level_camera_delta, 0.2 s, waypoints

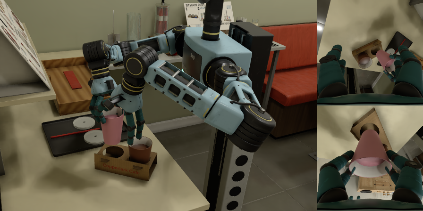R -132 571 998, 25 93 -27, 74 0 68, 64, tips 19 -39 131, 19 40 131, -19 43 131, -19 -43 131. L -89 498 825, -28 94 20, -76 -34 55, 112, tips 19 65 131, 19 -66 132, -19 -66 131, -19 66 131. Base. Camera 769, 2 47 88, 100 -5 0

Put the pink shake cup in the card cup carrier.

R508520493499497500485t500511499i500483498m500481499r500518499 L500500500i500500500m500500501r500500501 B500500500
